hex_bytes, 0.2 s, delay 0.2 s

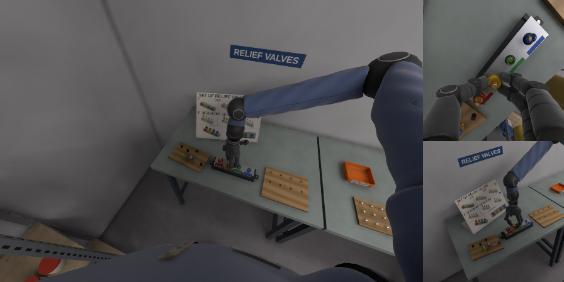R 101 747 473, 0 100 0, 26 1 -97, 19, tips 0 -22 177, 15 20 178, -15 19 178. Base. Camera 824, 0 77 64, 100 0 0

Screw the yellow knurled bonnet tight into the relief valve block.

7FA7FF7FA7FE7FEC7FF81800800800800800800800800800800800800
